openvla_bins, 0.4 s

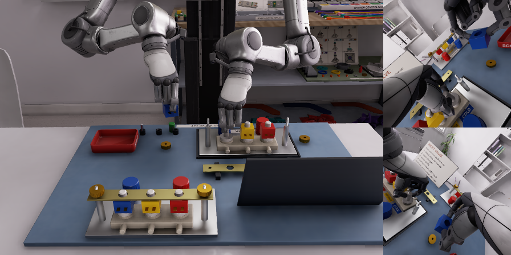R -58 -54 883, 2 87 49, 28 46 -84, 17, tips 16 27 122, 18 73 124, 7 48 68, -11 46 61. L 97 4 906, 2 87 48, 30 -47 83, 2, tips 17 -37 123, 19 -64 125, 7 -47 80, -11 -43 71. Base. Camera 518, -2 -88 -48

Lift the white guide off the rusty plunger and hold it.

128 128 128 128 128 128 6 128 128 128 128 128 128 128 128 128 128 128 128 128 120 124 128 128 128 0 128 125 126 129 130 126 128 128 124 128 128 125 128 128 128
